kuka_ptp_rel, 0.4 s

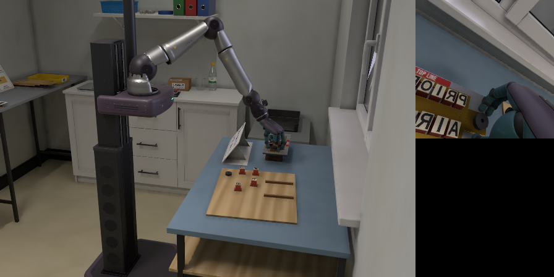R joints -38 64 -27 93 35 -2 9, 615 126 78, 0 -1 -100, 97 -24 0, 36, tips 15 21 124, 24 72 125, 7 72 125, -10 41 65, -21 39 59. Torso joints 845. Base. Camera 750 -1660 750, -22 91 -34, 97 24 1

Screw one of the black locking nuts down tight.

PTP_REL {A1 19.17, A2 -3.18, A3 19.70, A4 0.87, A5 -21.10, A6 -5.09, A7 -10.66}
GRIP(35.7)
